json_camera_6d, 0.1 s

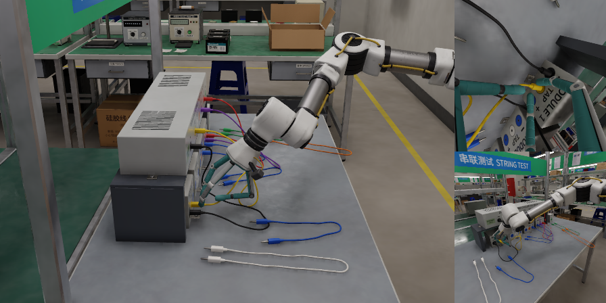R -55 132 1297, -58 74 35, -82 -55 -19, 24, tips 0 -16 168, 17 10 199, -17 10 199. Base. Camera 1460, 0 -92 -40
{"arm": {"position": [-0.055, 0.132, 1.297], "rotation": [-0.046, 0.393, -0.919, -0.816, -0.545, -0.193], "gripper": 0.024, "thumb": [0.000, -0.016, 0.168], "index": [0.017, 0.010, 0.199], "middle": [-0.017, 0.010, 0.199]}, "base": [0.000, 0.000, 0.000]}

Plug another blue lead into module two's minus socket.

{"arm": {"position": [-0.034, 0.081, 1.275], "rotation": [-0.046, 0.392, -0.919, -0.816, -0.545, -0.193], "gripper": 0.024, "thumb": [0.000, -0.016, 0.168], "index": [0.017, 0.010, 0.199], "middle": [-0.017, 0.010, 0.199]}, "base": [0.000, 0.000, 0.000]}
